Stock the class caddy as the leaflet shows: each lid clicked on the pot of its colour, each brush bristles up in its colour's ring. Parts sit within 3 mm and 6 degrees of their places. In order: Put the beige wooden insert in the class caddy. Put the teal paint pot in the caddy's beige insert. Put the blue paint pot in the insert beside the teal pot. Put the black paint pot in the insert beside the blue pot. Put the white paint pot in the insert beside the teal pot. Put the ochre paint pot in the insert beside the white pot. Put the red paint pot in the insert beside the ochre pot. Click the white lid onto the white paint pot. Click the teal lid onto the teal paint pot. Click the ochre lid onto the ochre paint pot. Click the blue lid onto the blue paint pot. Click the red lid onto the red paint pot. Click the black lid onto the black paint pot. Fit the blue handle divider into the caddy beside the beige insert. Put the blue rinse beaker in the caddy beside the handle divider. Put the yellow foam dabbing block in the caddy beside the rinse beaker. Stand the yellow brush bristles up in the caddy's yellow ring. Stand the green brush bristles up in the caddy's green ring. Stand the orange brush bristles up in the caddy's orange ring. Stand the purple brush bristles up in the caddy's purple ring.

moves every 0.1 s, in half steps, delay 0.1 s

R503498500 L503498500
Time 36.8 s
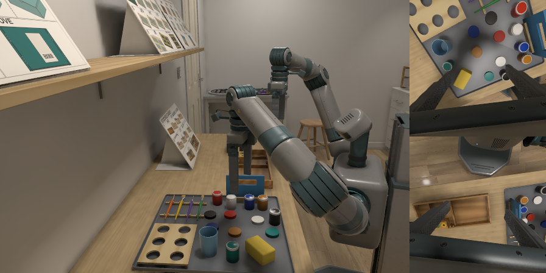C518 R572587566500600500461500408128e629549622 L523609472500600500539500592128e559582408

R503496500 L503496500
R503490500e497492500 L503490500e498492501
R504480502e498482501 L501478502e498480501
R504468502e498470501 L503466503e498468501
R504458502e498458501 L504456502e498458501
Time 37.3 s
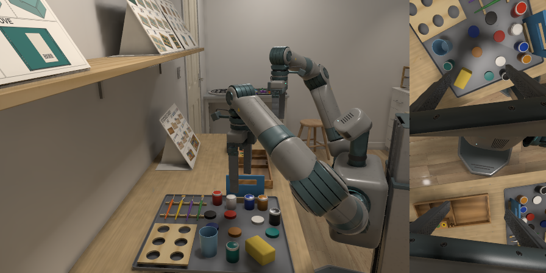C518 R572586566500600500461500408128e629548622 L523608472500600500539500592128e559581408

R503448500e497450500 L504448502e498450501
R503438500e496446498 L503438500e500444503
R503434500e495446497 L503434500e498442504
R503436503e496446498 L503434500e498442504
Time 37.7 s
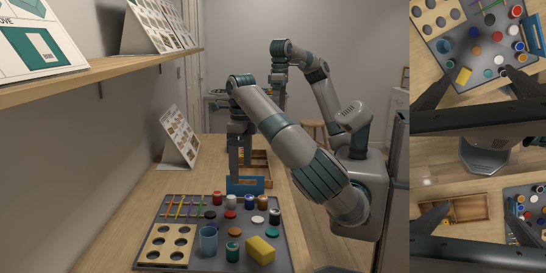C518 R572578566500600500461500408128e629540622 L523600472500600500539500592128e559573408

R503440503e496446498 L503438500e498444504
R501442502e499446498 L501442502e498446501
R503444500e499446498 L503442500e498446501
R503446500e497446500 L503446500e498446501
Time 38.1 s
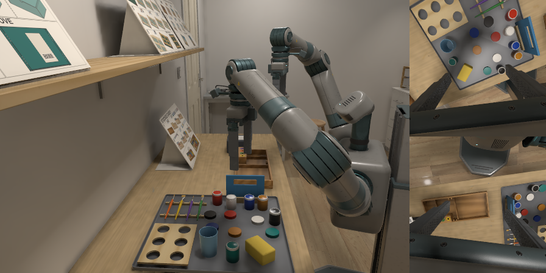C518 R572568566500600500461500408128e628531621 L523590472500600500539500592128e559564408

R503446500e497446500 L503444500e498446501
R503446500e498446501 L504446502e498446501
R504444502e497446500 L503442503e498446501
R504444502e497446500 L504444502e498446501
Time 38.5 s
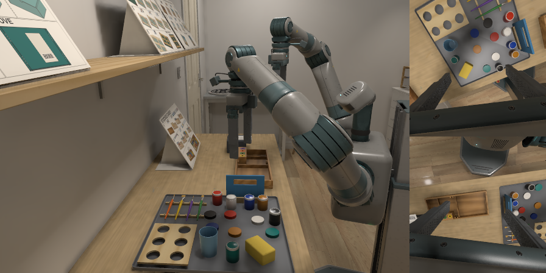C518 R572559566500600500461500408128e628522621 L523581472500600500539500592128e559555408

R504442502e497446500 L503442500e498446501
R503444500e497446500 L503444500e498446501
R503444500e497446500 L503444500e498446501
R503448500e496446501 L503446500e498446501
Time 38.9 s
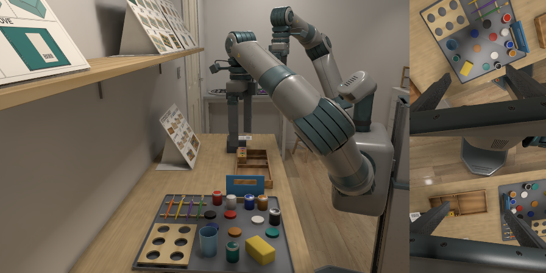C518 R572549566500600500461500408128e629513621 L523571472500600500539500592128e559545408

R504446502e497446503 L503444500e498446501
R504442502e497446500 L504440502e498444501
R504442502e497446500 L504440502e498444501
R503444500e497446500 L504444502e498446501
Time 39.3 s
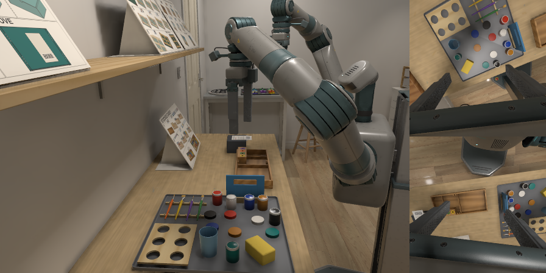C518 R572541566500600500461500408128e628504621 L523562472500600500539500592128e560536408

R503446500e497446500 L503446500e498446501
R503444500e497446500 L501444502e498446501
R504444502e497446500 L501442502e498446501
R504444502e497446500 L504444502e498446501
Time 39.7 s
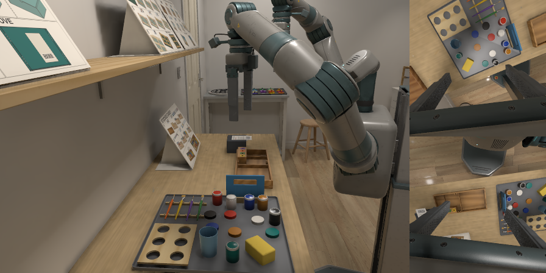C518 R572532566500600500461500408128e628494621 L523553472500600500539500592128e560527408

R504448502e498448501 L504446502e497448500
R504454502e498448504 L504454502e497452497
R504462502e498454504 L503462500e497458497
R503474503e498468504 L503474500e497470497
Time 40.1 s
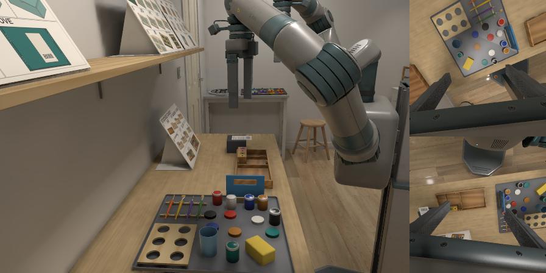C518 R572523566500600500461500408128e629485622 L523545472500600500539500592128e559518408

L503484500
hold
R503496500
hold
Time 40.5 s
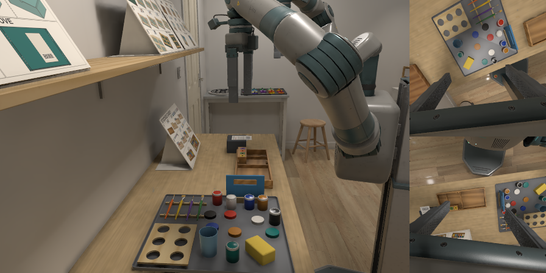C518 R572520566500600500461500408128e629481622 L523542472500600500539500592128e559515407

hold
L504496502
hold
B499503503
B498512511
B496524522
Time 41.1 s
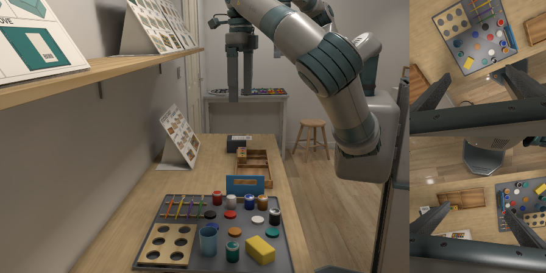C518 R572520565500600500461500408128e628481621 L523542472500600500539500592128e560515407

B493536533
B490546542
B488553549
B487558554
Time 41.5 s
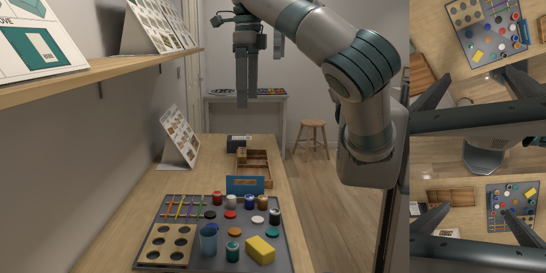C518 R565520544500600500470500405128e617481604 L525541446500600500530500595128e568515384

B487559556
B487558555
B488555551
B489549546
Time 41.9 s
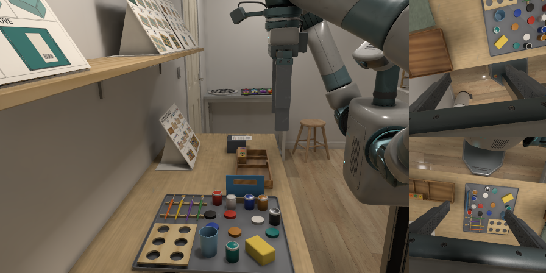C518 R560520502500600500486500401128e600481571 L536542399500600501514499599128e589515346

R503498507 B492540538
B494529528
B497517516
hold
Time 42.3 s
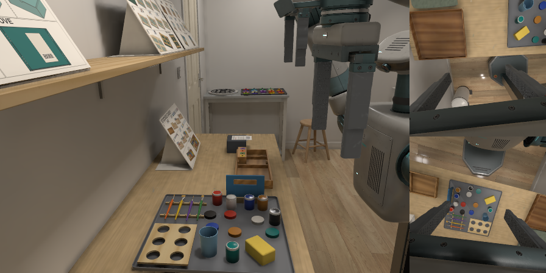C518 R560520472500600501498501400128e592481547 L549542367500600501502499600128e607514322

hold
hold
hold
hold
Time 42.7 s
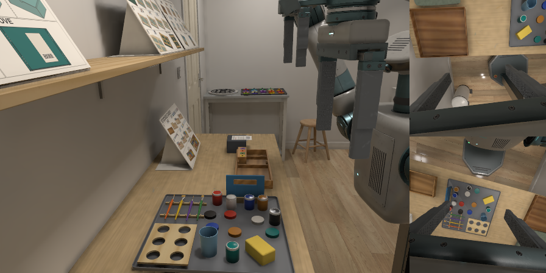C518 R559520473500600500498500400128e591481546 L549541367500600500501500600128e608514321

hold
hold
hold
hold
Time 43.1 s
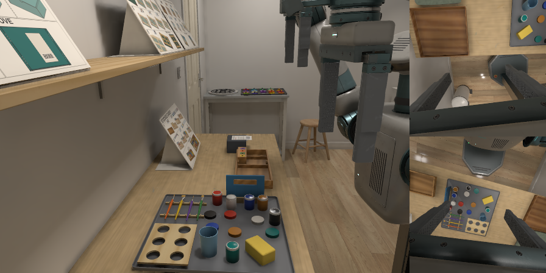C518 R560520470500600500499500400128e591481545 L550542365500600501501499600128e608515320

hold
hold
R486518498500508500497
R466542499500518500490
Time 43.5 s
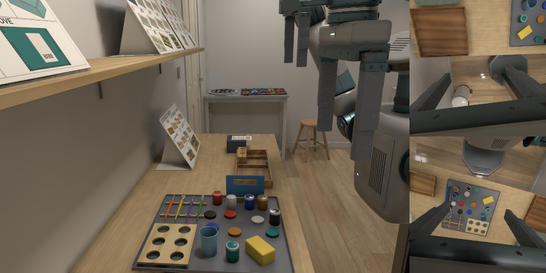C518 R560520471500600500498500400128e591481545 L550542366500600500501500600128e608515320

R436574497500532500500e468514498
R415596497500544500494e460518491
R401612492500550500500e452522485
R396620489498554501493e445526480
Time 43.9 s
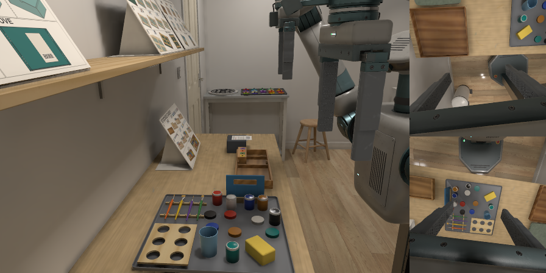C518 R551530470500600500483500401112e586483544 L550541366500600500501500600128e608515320

R393624488500556503500e442528472
R392626490500556503493e438532468
R390628491500556503500e436536462
R390628491498556501494e432540457
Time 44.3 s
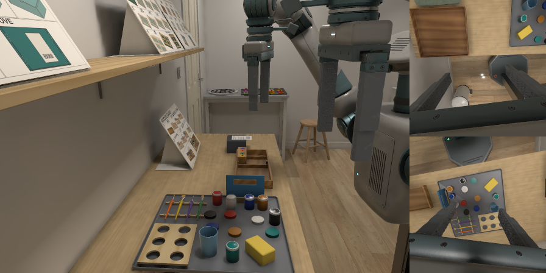C518 R533550468501600500453501412098e577488540 L550542366500600500501500600128e608515320

R390626491500556503500e431544453
R390626491500556503493e427550448
R389626489500556503500e420562452
R389626489500558503493e411580459
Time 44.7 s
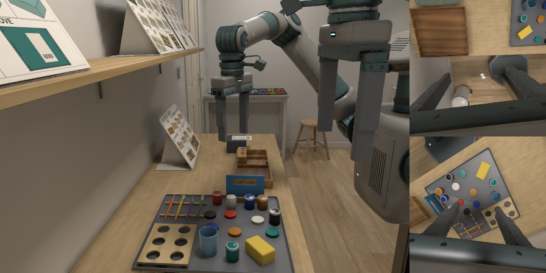C518 R514572466501600500428501431085e566495533 L550542366500600500501500600128e608515320

R389626489500558503500e402598468
R389626489500556503494e406606466
R392628490500556503500e408618466
R394626490500554503494e416620460
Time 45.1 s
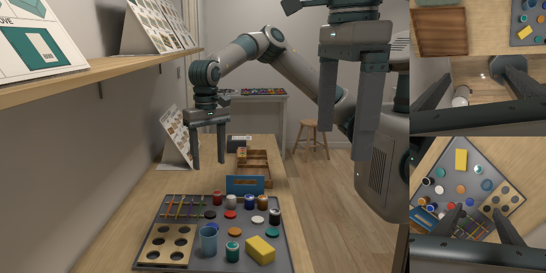C518 R496593464501600500409501458072e551509526 L550542366500600500501500600128e608515320

R396626489500554503500e422630460
R400624491500552503495e431630456
R407624490500548503500e441630450
R417620492500542503500e452630454
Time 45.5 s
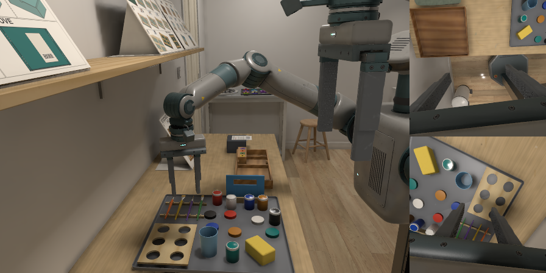C518 R478614462501600500401501488061e538529520 L550542366500600500501500600128e608515320

R438604493500532503500e464614462
R459582497500522503500e476588473
R479550499e488552482
hold
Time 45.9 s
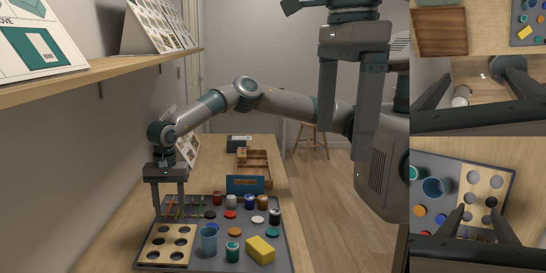C518 R466632460501600500400501508061e531548513 L550542366500600500501500600128e609515320

R498506501500502503500
R501500502
hold
hold
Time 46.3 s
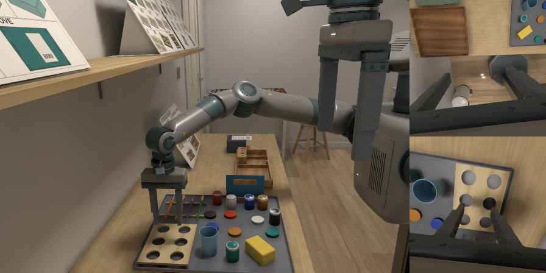C518 R465636460500600500401500510061e530550513 L550541366500600500501500600128e609515320

R501524504
R501550504
R502578506
R503586503
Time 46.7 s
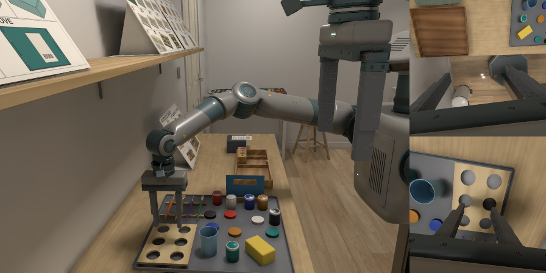C518 R465639460500600500401500511061e530552513 L550542366500600500501500600128e609515320

R503574503
R504554502
R501528502498500501500
R504512502498500501460
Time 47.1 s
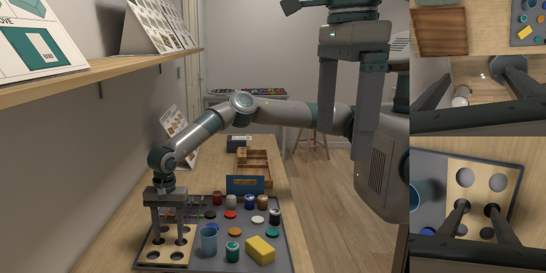C518 R465652461500600500401500511061e528559513 L550542366500600500501500600128e609515320

R503502503498500501460
R503498503500500500460
R501498502500500500469
R503492500
